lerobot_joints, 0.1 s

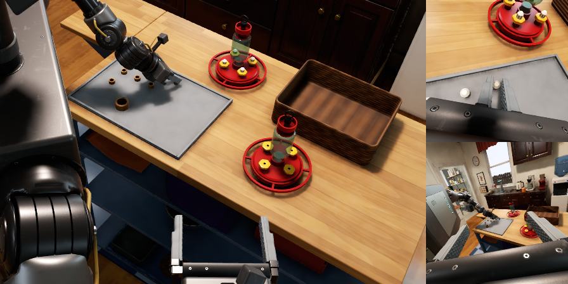R joints -18 56 62 142 -49 47 -85, 300 -304 1377, 30 95 -7, 95 -30 -1, 110. L joints 56 71 -113 100 11 -37 -79, 492 524 916, 69 15 -71, 21 -98 0, 15. Torso joints 911. Camera 117 -651 1985, 28 61 -74, 94 -33 7
{"right_j1.pos": -18.1, "right_j2.pos": 56.2, "right_j3.pos": 61.5, "right_j4.pos": 142.0, "right_j5.pos": -48.7, "right_j6.pos": 46.9, "right_j7.pos": -85.0, "right_grip.pos": 100, "left_j1.pos": 56.1, "left_j2.pos": 71.0, "left_j3.pos": -113.4, "left_j4.pos": 99.8, "left_j5.pos": 11.4, "left_j6.pos": -36.6, "left_j7.pos": -79.2, "left_grip.pos": 14, "t1.pos": 910.9}

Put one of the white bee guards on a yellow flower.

{"right_j1.pos": -18.1, "right_j2.pos": 56.2, "right_j3.pos": 61.5, "right_j4.pos": 142.0, "right_j5.pos": -48.7, "right_j6.pos": 46.9, "right_j7.pos": -84.9, "right_grip.pos": 100, "left_j1.pos": 56.2, "left_j2.pos": 71.0, "left_j3.pos": -113.4, "left_j4.pos": 99.8, "left_j5.pos": 11.2, "left_j6.pos": -36.4, "left_j7.pos": -79.4, "left_grip.pos": 0, "t1.pos": 910.9}
